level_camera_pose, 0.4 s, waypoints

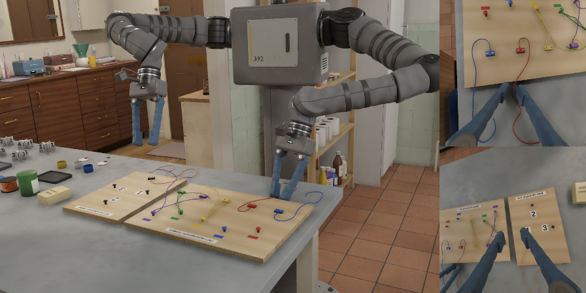R -219 317 1161, -9 91 -39, -86 13 50, 37. L 133 469 1100, -34 89 -30, -66 0 75, 18. Camera 487, -2 29 96, 100 6 0
R445579540491591461414513550037 L533617525466589470434500575018

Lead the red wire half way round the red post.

L533618525466589470434500575000
